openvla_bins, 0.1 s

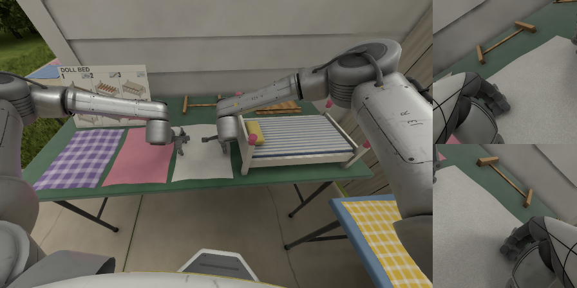R 33 5 736, 7 65 76, -6 -76 65, 56, tips 12 13 134, 25 87 136, 7 84 135, -11 85 131. L -159 12 728, 11 64 76, 6 76 -65, 57, tips 12 -13 134, 25 -84 136, 6 -87 135, -11 -85 131. Base. Head 6 48. Camera 568, 0 -67 -75

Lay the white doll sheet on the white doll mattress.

128 128 128 128 128 128 95 128 129 128 128 127 128 128 127 128 128 127 128 128 128 128 128 128 128 93 128 128 128 128 129 128 128 128 128 128 129 128 128 128 128 128 128
